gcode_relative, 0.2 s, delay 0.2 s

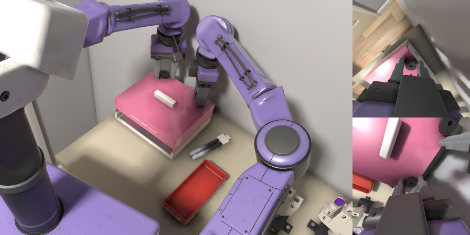R 578 -63 106, 0 1 -100, 89 45 0, 37. L 604 65 105, 0 0 -100, 51 -86 0, 37. Base. Camera -64 -229 749, 62 22 -75, 45 -89 11

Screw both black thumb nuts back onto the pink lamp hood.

T1 G91 G1 X0.0 Y0.0 Z0.0 A0.0 B0.0 C-12.3 S17.3
T2 G91 G1 X0.0 Y0.0 Z0.0 A0.0 B0.0 C-11.8 S17.2
